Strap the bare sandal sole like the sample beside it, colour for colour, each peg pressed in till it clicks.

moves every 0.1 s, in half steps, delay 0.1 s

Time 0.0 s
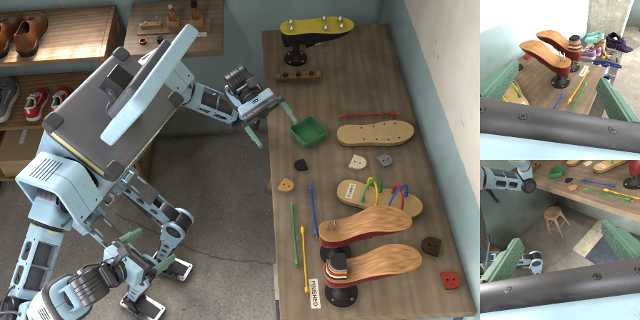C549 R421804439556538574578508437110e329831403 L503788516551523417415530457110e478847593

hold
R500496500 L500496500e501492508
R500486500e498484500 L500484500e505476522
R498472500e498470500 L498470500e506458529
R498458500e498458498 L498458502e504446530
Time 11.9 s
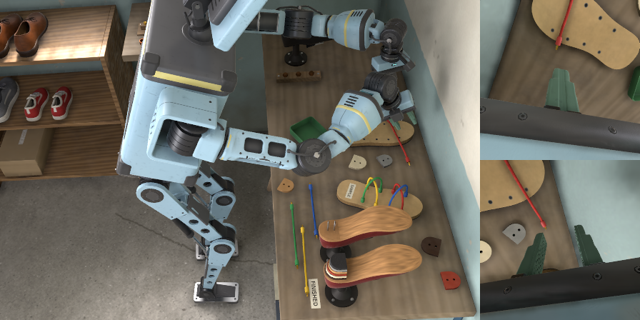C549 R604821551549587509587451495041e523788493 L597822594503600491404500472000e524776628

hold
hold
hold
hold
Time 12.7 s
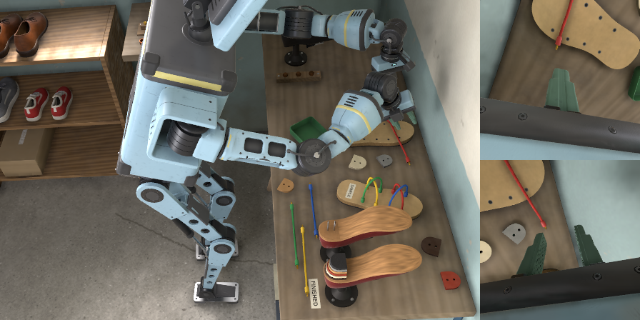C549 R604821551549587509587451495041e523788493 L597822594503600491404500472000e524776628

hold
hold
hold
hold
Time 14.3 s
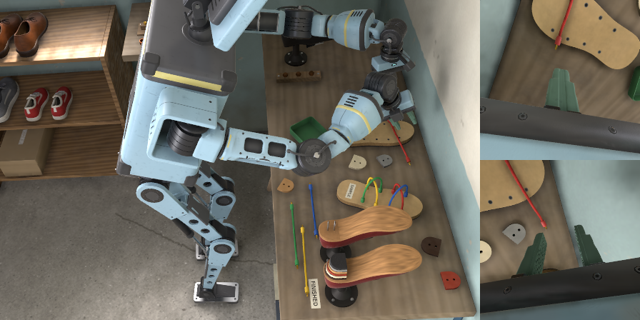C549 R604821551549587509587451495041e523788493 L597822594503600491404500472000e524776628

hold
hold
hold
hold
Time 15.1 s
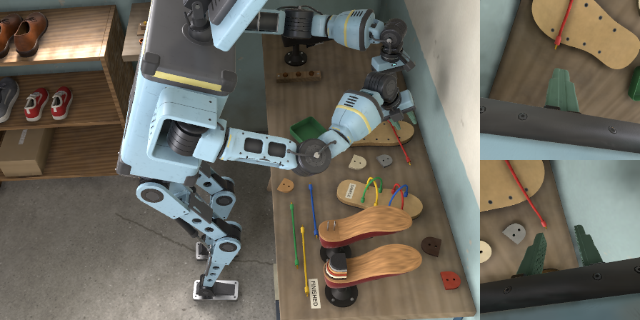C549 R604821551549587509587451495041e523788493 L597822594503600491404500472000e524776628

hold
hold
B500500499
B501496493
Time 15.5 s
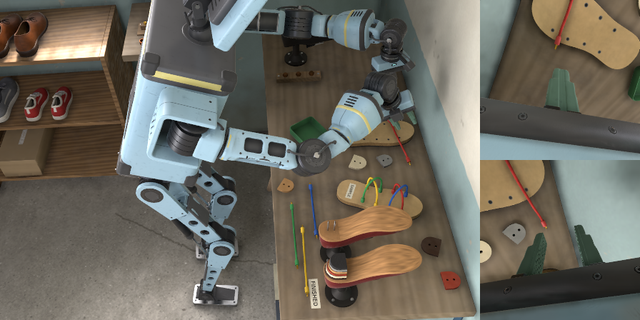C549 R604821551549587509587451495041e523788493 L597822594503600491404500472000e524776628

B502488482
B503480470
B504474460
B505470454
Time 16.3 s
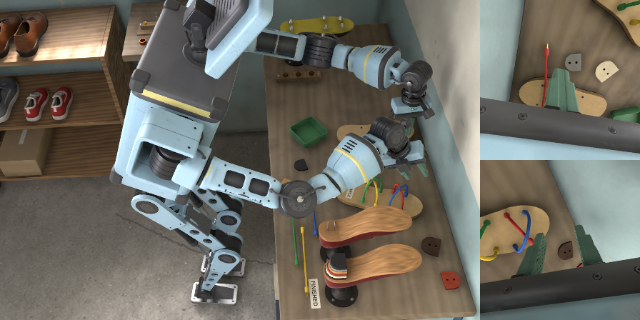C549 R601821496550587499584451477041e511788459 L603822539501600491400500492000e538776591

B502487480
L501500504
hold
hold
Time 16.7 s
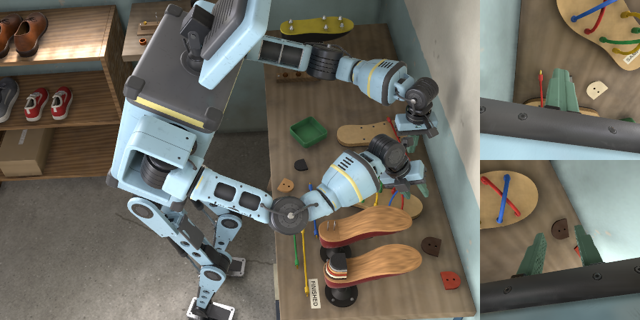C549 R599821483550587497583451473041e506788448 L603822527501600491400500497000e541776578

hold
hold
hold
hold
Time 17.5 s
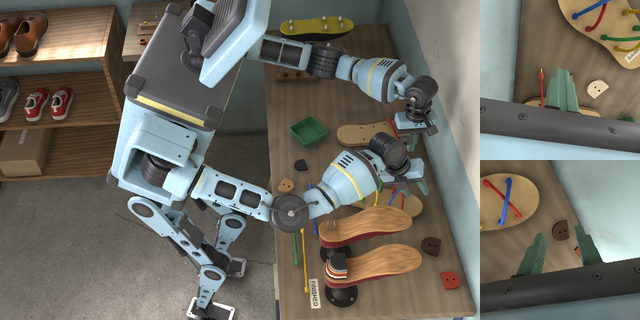C549 R599821483550587496583451473041e506788448 L603822527501600491400500497000e541776579

R477436491500498500500 L498522577521492505500
R464412485 L498530607529490506500
R449404478502498500500 L497534621535488506500
R428416471502496502500 L498534629537488505500
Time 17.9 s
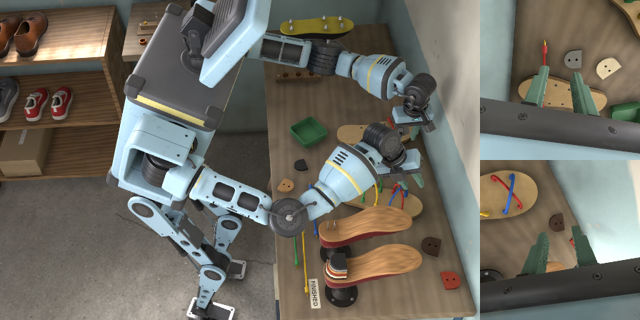C549 R593806481550586497583451474033e505785443 L603827545497600508400498491032e541778585

R411438463502496502500e469504435 L498534629537488505500
R400460456502496502500e456508425 L498532623537488503500
R393476455502496502500e447498414 L498528611533490502500
R391484454500496502500e438490409 L500518579522494501500
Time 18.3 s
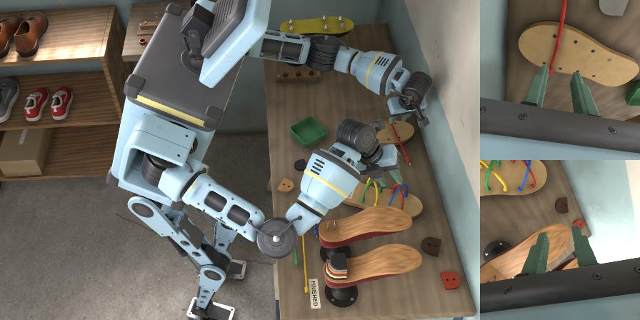C549 R573793473550586500584451476033e499784428 L603834572492594534402499481032e541780594

R389492454500496502500e430486410 L498512545514496502500
R389492454502496502500e425490419 L500502516
R391492454502496502500e420484424
R406494462502496502500e423476433 L500500500
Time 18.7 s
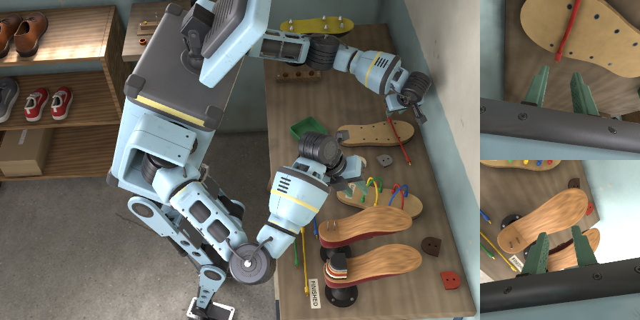C549 R546791461551586502584451478033e480781405 L603836581490590542402500478032e540781597

R430494471502496502500e437478452
R462498485
R487500496
hold
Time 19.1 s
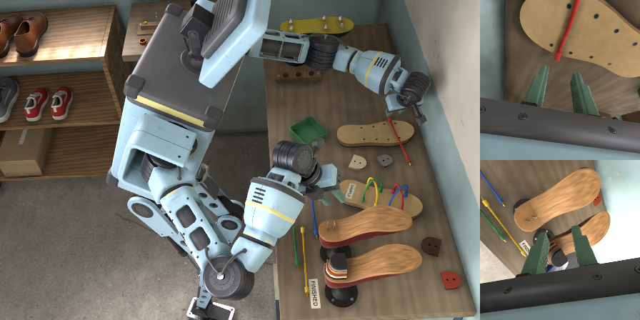C549 R536790457550586504585451479033e471778399 L602836581491590542402500478032e540781597

hold
L500524514502502500500
L498550529502504500500
L498566529502504500500
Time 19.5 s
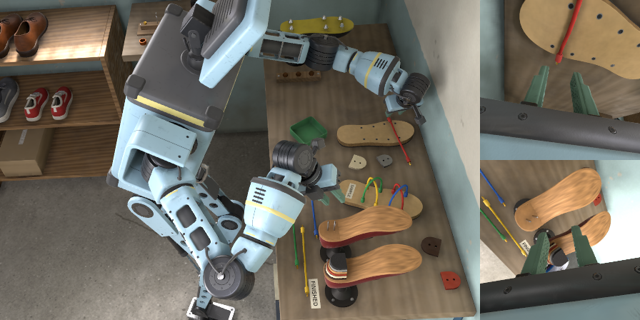C549 R536790457550587504585452479033e471778399 L602840583491590542402500479032e540782597

L500562516502504500500
L499546506
L500524500
L500510500
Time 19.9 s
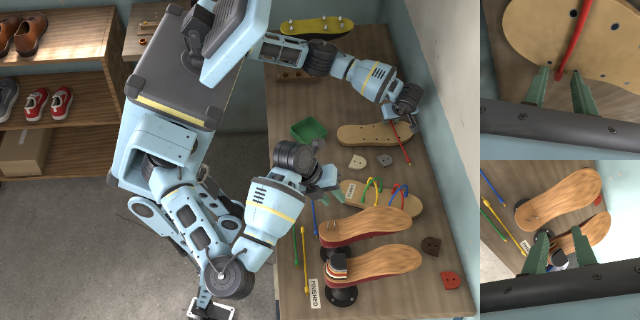C549 R537790457550587504585452479033e471778399 L603851586492590543402500481032e538788596

hold
hold
hold
hold
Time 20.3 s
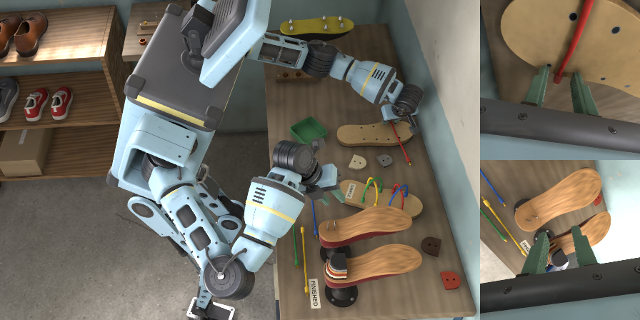C549 R536790457550587504585452479033e471778399 L602852586492590543402500481032e538788596

hold
hold
L501502504502502502500
L499506508506504501500
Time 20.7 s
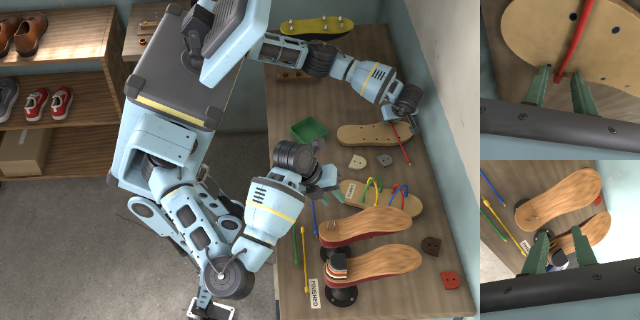C549 R536790457550587504585452479033e471778399 L602852586492590544402500482032e538788595

L499508510508506501500
L500510512508506501500
L500512512
hold
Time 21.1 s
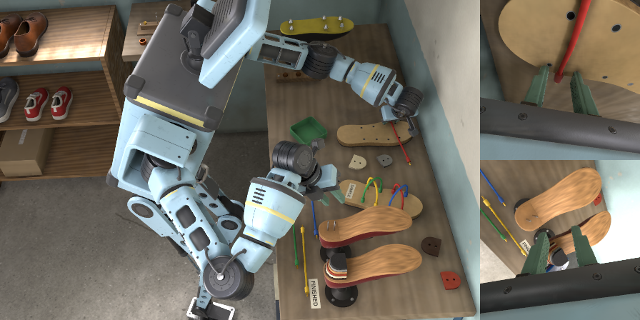C549 R536790457550587504585452479033e471778399 L603852587493588548401500485032e538788594

hold
L501504506490496499500
L502498502479494497468
L504496499483494496500
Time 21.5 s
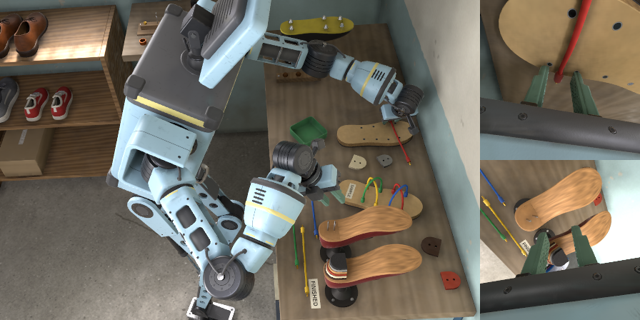C549 R537790457550587504585452479033e471778399 L603852587493591541402500483025e538788599

hold
hold
hold
hold
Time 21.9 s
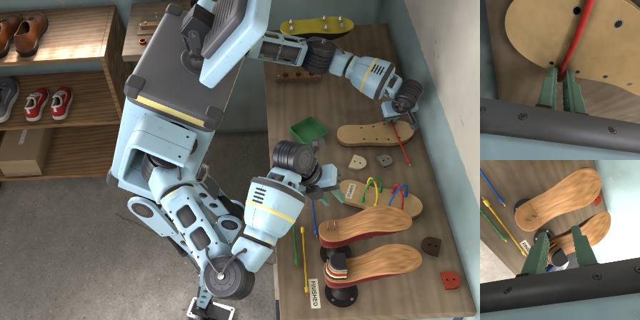C549 R536790457550587504585452479033e471778399 L603851587493592538402500481010e538788600

hold
L500488498
L501472494498502500500
L503450490
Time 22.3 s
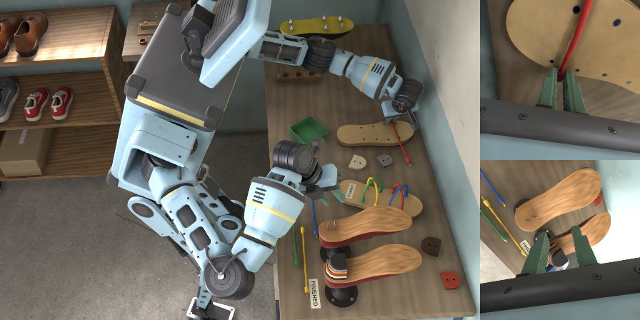C549 R537790457550587504585452479033e471778399 L603848586493592538402500482010e538786601

L502432486496500501500
L503414475492500499500
L501406462488502500500e507468507
L496410440484504500500
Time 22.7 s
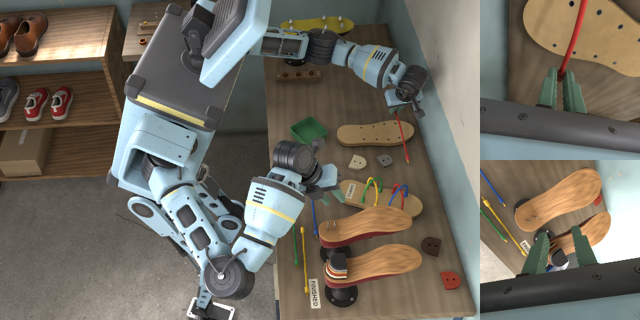C549 R537790457550587504585452479033e471778399 L603834582494594534401500483010e540782603

R504502501500500500508 L490424421482506500500
R532508514500502500500 L486438405478506499500
R562514530498504500500 L483446397475506497500e507474479
R586518543498504500500 L483454397476506499500e507478475
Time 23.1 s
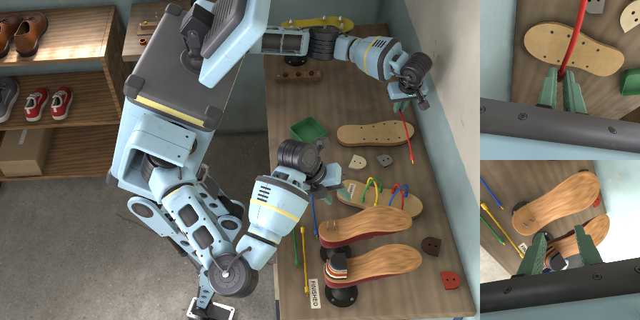C549 R541791459550587503585452479041e473778400 L601817564496598520401499487010e541776601

R601520549498504500500 L482456395474508499500e506486467
R605522549498506500500 L482460393473508497500
R607518551498506498500 L484454395475506495500
R605522551498506498500 L484464409479506497500
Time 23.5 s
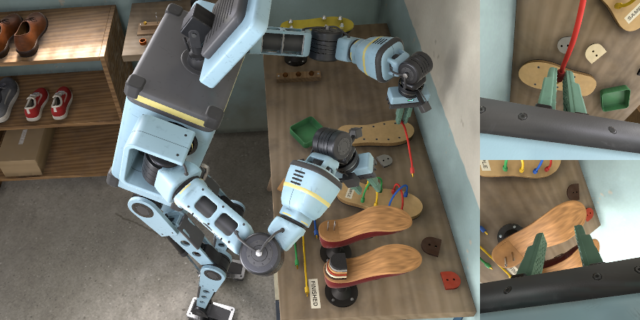C549 R563795470549587500585452476041e490779414 L597807541499600501400499494010e542772594

R605522551498506498500 L487472427482506498500
R595518546500506498500 L492480453488502498500
R580514538499504496500 L497488474494500499500
R554510525 L498494488
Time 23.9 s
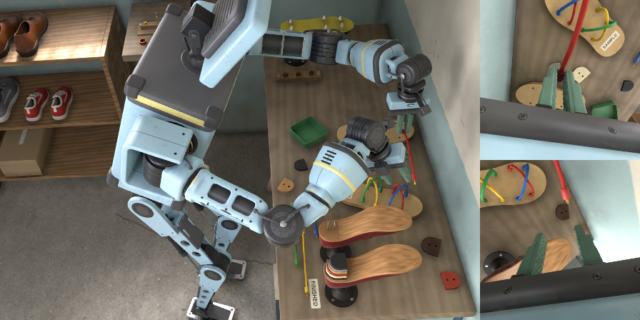C549 R584800480549587497583452473041e502777431 L594802528500600490400500497010e543770588

R530506514500502498500
R513502504
hold
hold
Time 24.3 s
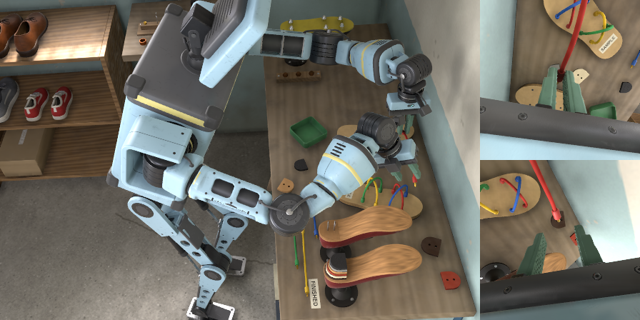C549 R590801483550587496583451472041e506776438 L594801527500599490400500497010e543770587

hold
hold
B500503504
B501510513
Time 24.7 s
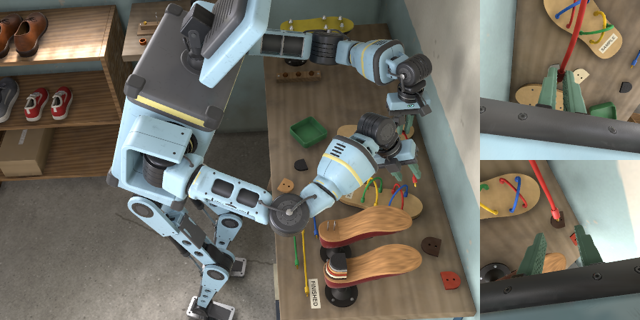C549 R590801484550587496583451472041e506776439 L594801527500599490400500496010e542770588

B503517524
L503502508498500500500 B504524533
R503500506 B504529540
B504531543
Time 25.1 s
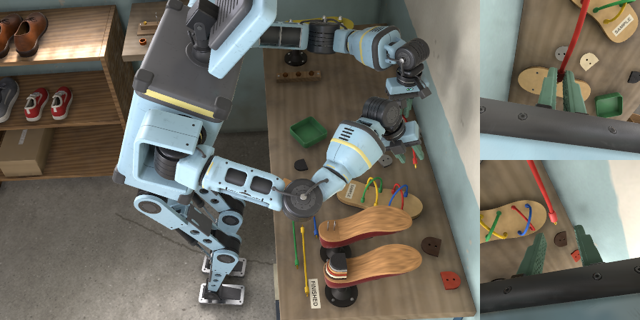C549 R597801503550587500585451479041e514776449 L597802547501599490401500489010e541770600

B504531544
B504530542
B504527537
B503521530
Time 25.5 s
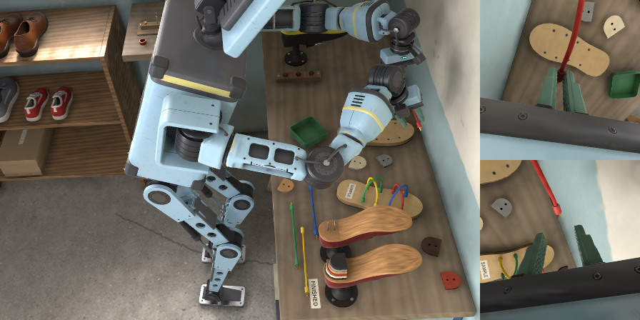C549 R604801541549587507587451491041e532776479 L598802585503599489403500475010e535770632

B502514520
B501506509
hold
hold
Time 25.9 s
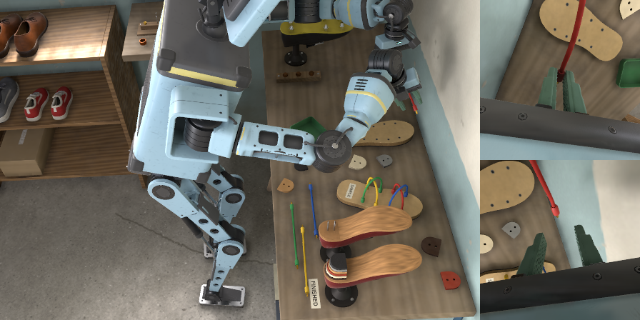C549 R605801552549587509587451494041e536776486 L598802595503599490404500471010e532770640

hold
L500500502
hold
hold
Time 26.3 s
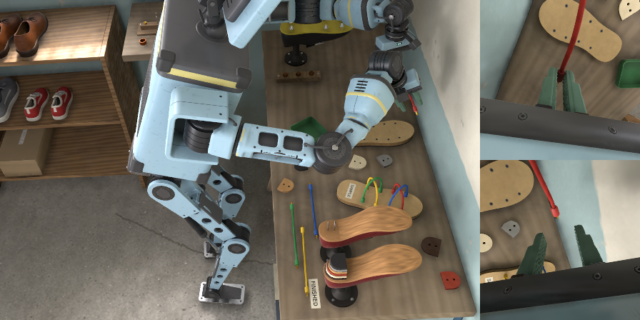C549 R605801551549587509587451494041e536776486 L598802594503599490404500471010e532770639

hold
hold
hold
R513524521502498502500
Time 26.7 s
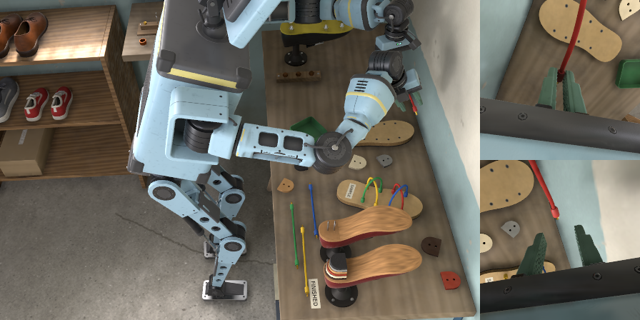C549 R605801551549587509587451494041e536776486 L598802594503599490404500471010e532770639

R525546537504496501500
R523546537504496501500
R517530526504498499500
R507516511
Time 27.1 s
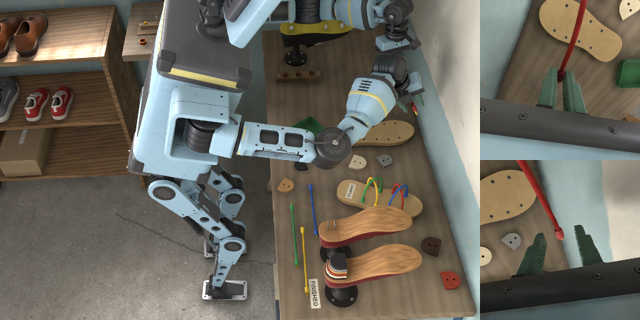C549 R610809558548587513588452495041e536778493 L598802594503599490404500471010e533770639

hold
R500500500
hold
R500500500500500500460
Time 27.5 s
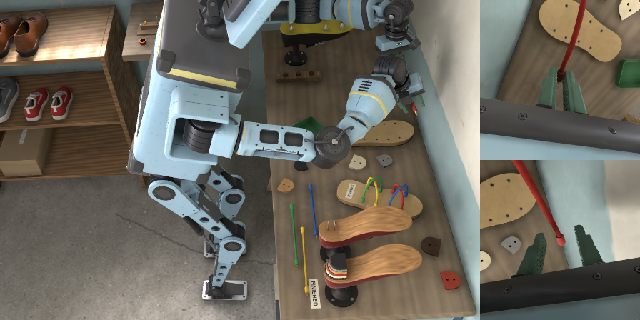C549 R610810558548587513588452495041e536779493 L598802594503599490404500471010e532770639

hold
hold
hold
hold
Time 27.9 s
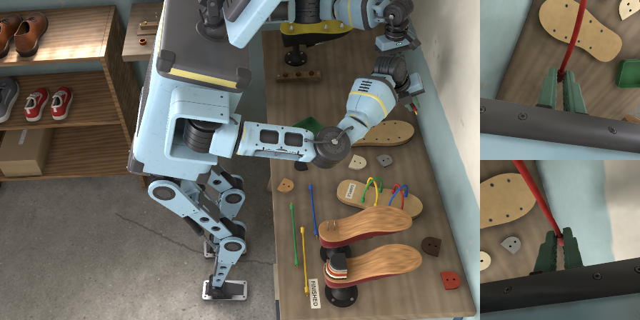C549 R610810558548587513588452495011e536779493 L598802594503599490404500471010e532770639

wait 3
R501514506514508498500 L499516496485500496500
R500528512530516496500 L501534490470498490500
R498538516540522495500 L500550488460498487500
R498540518546524496500 L500552484454498484500
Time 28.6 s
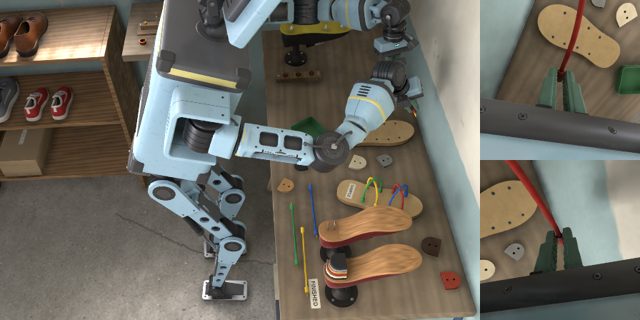C549 R610814560551583521586452481010e533786490 L598807593508597476404500470010e529779647

R498544518548524498500 L500556484452498484500
R498544518548524498500 L500556484452498484500
R498546516550524500500 L500556484452498484500
R498548516551522502500 L500560484452498484500
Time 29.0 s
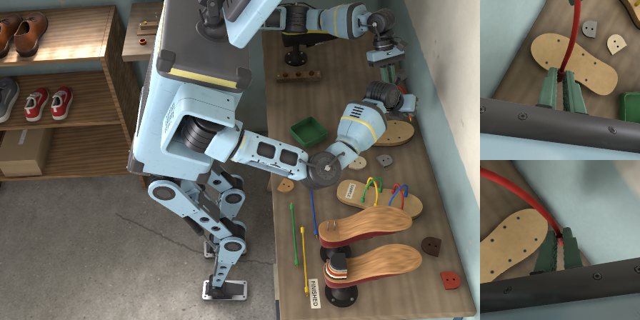C549 R610822563557573537580461453010e528797486 L598817590517583447405501469010e521792654

R498550516551518504500 L500562484454498484500
R498556514549518504500 L498566488456498484500
R498564512543516505500 L499572492462498487500
R497566510537512503500 L499574494471498492500
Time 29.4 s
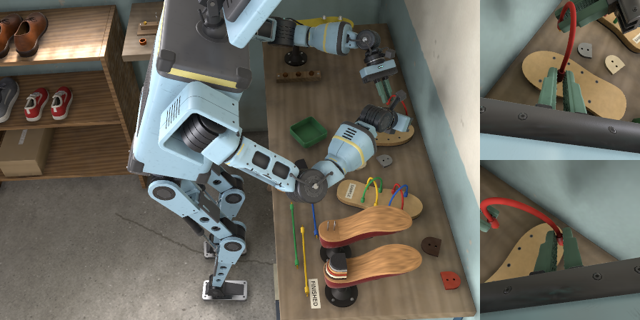C549 R609834567562558553571486431010e519811486 L598831586527557422405501468010e510808656

R501550504522506501500 L499552496483500496500
R500532500 L500528498
R500512500 L500510500500500498500
R498506500
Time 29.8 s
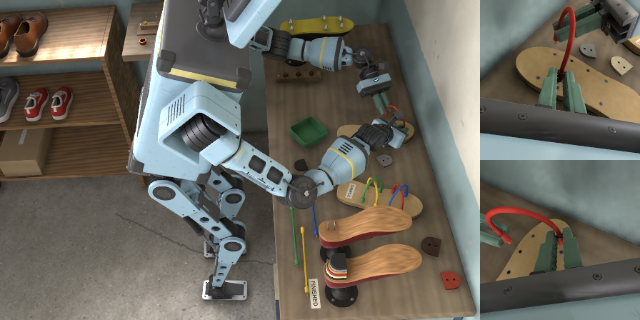C549 R609844568565549559567500426010e514817488 L599842586529543415405500468010e506815651

hold
hold
R497508504500500502500 L497508492
R493516511 L495516489498502500500
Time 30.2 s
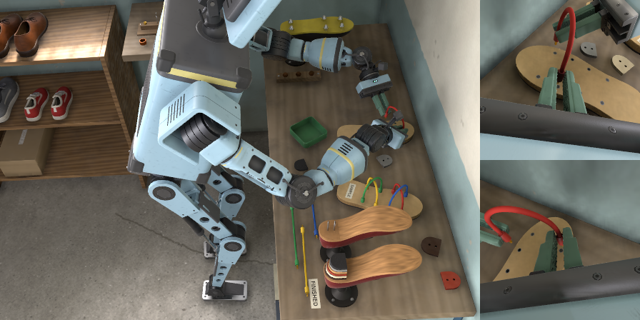C549 R609845568564549559567500426010e513817488 L598843585529543415405500467010e506816651

R493518509 L495520491
R496516502 L500516498
R500516500 L500516500
R500516500 L500516500
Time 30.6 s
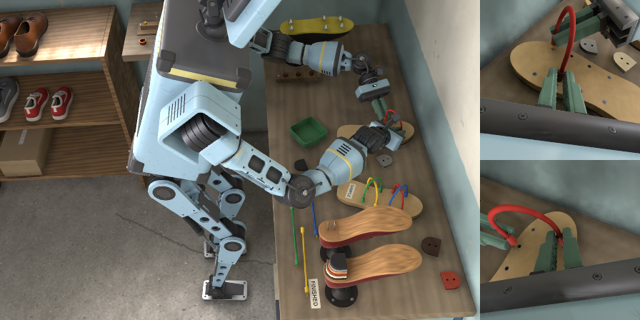C549 R608850570564550559567501426010e512819489 L598847584529543414405500468010e506817649

R500514500 L500516500
R500518500 L500514500
R500520500 L500516502
R498524500 L500518502
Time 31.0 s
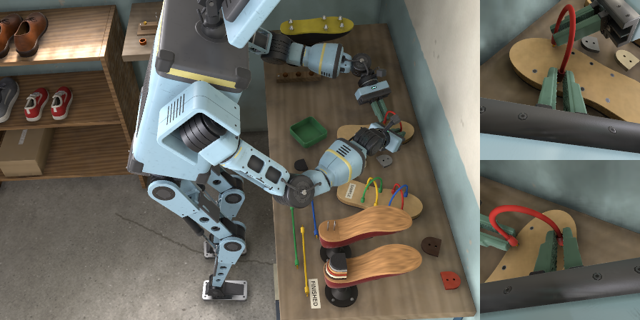C549 R608851569565549559567500426010e512819490 L598849584529541414405500468010e506817648

L498516502
hold
hold
R500522500 L498518502
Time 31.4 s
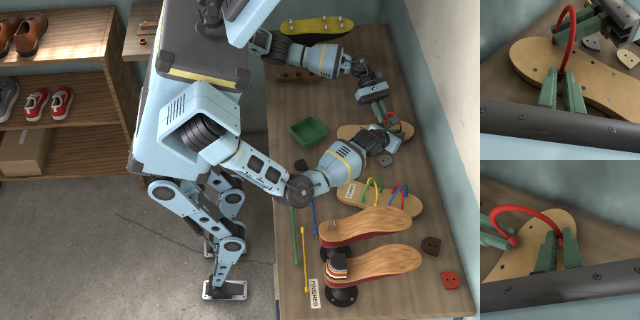C549 R608851569565548559567500426010e512819490 L598849584529541414405501468010e506817647

R498526500 L497526504
R498534500 L497532506
R498540498 L497538506
R498538498 L497538506
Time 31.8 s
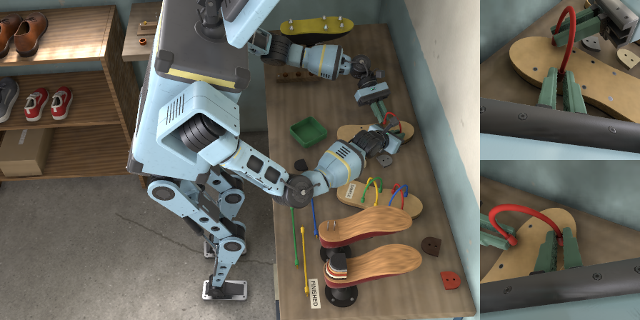C549 R608853569566546560567500426011e512819490 L598850584530539413405501468010e506818646

R498530500 L497528504
R500518500 L499518504
R500508500 L498508502
R500506500 L498506502
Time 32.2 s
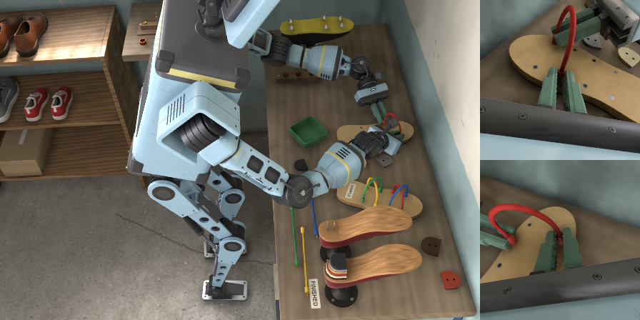C549 R608853569565547559567500426010e512820490 L598851584529540413405501468010e506818646

hold
hold
R500506500498500502513 L499506504502500502513
hold
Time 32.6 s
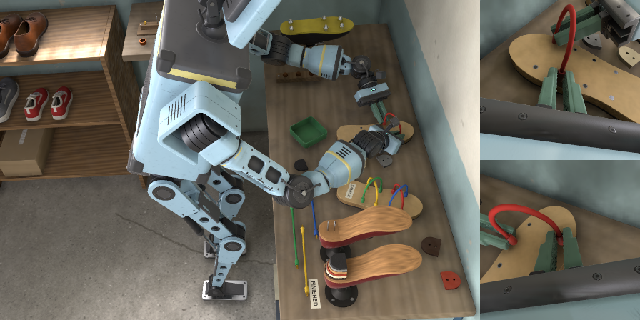C549 R608853569564549559567500426010e512820490 L598851584529541414405500468010e506818647

hold
hold
L498504500
hold
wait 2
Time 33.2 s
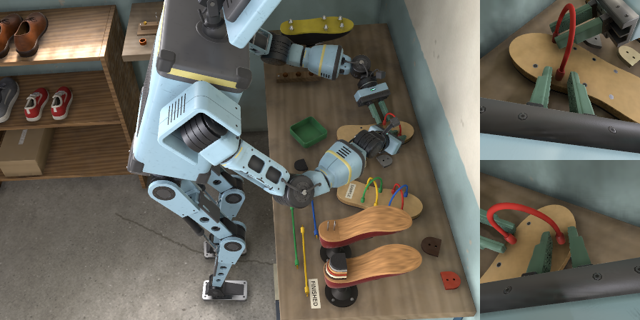C549 R608853569564550559567500426023e512819490 L597851584529542414405500468023e505818648

R491490493 L499490506
R480474482500502502500 L498472512e496498513
R466450470505506511500 L497436510e497492523
R455424463513510523500 L498410502
